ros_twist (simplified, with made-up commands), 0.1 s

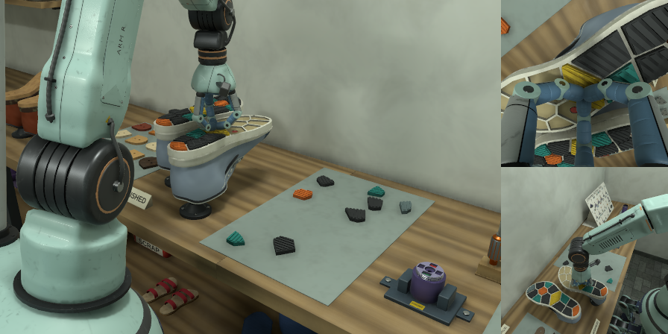R 360 177 168, 0 0 -100, -57 82 0, 0, tips 0 -9 131, 6 3 131, -6 2 131. Base. Camera -301 -620 542, 63 66 -41, 72 -70 0

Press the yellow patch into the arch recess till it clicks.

twist: {linear: {x: 0.024, y: -0.045, z: 0.050}, angular: {x: 0.00, y: -0.02, z: -0.07}}
gripper: {position: 0.038}
thumb: {thumb_x: 0.000, thumb_y: -0.103, thumb_z: 0.017}
index: {index_x: 0.093, index_y: 0.056, index_z: 0.011}
middle: {middle_x: -0.097, middle_y: 0.055, middle_z: 0.012}
cmd_vel: {linear: {x: 0.000, y: 0.000}, angular: {z: 0.00}}
